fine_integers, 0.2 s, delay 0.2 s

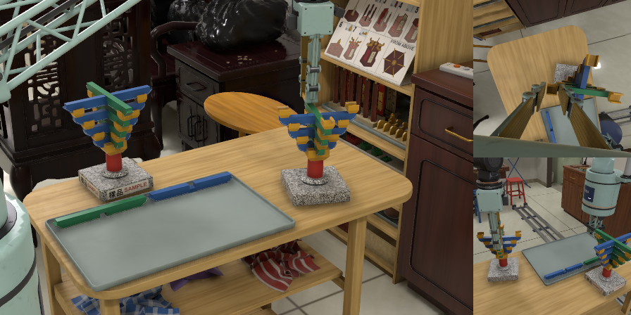R 1007 457 252, 0 0 -100, -36 -93 0, 38. Base. Camera -79 -1015 923, 46 78 -43, 86 -51 -1
100667,45737,25222,30873,-5789,26,3755,0,0,0

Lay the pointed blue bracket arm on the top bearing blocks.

100665,45733,26454,30879,-5761,26,3658,1,1,-1
